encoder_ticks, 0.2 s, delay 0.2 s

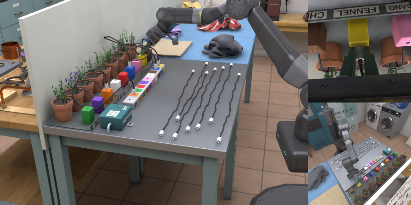R joints 30 55 39 16 48 -25, 755 -427 78, 63 -13 -77, 21 98 1, 12. Torso joints 281. Base. Camera 535 1300 640, 9 -90 -43, -100 -9 -3
2393,2675,2497,2231,2595,1764,12,281,0,0,2048

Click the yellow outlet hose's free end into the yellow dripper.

2392,2673,2500,2229,2588,1764,27,281,0,0,2048
